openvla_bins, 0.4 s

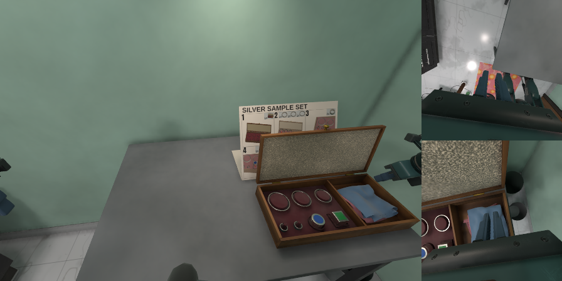R 581 127 587, -5 46 89, 99 -10 11, 8. L -387 122 311, 0 80 60, 99 -8 11, 16. Base. Head -8 37. Camera 567, 0 -80 -61

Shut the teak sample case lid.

95 78 107 120 128 128 97 128 128 128 128 128 128 38 128 128 128 128 128
